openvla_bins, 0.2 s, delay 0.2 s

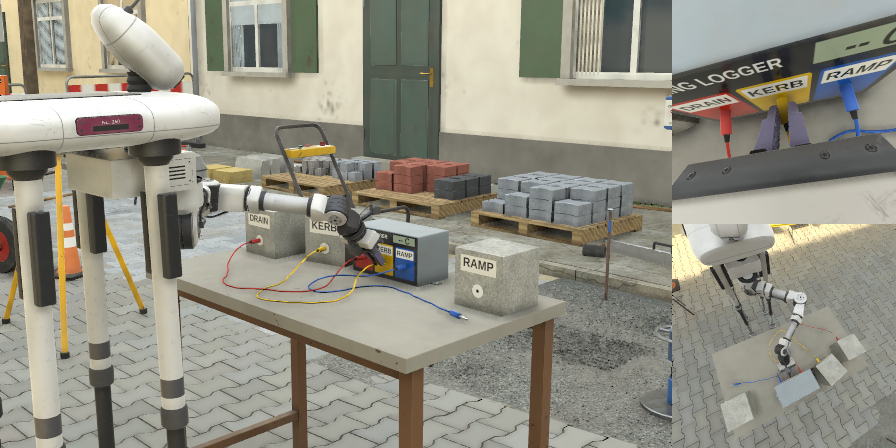R 118 101 2377, 51 61 60, 67 15 -72, 12. Base. Camera 1440, -1 -98 -20

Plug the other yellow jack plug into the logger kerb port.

128 128 128 128 128 128 77 128 128 128
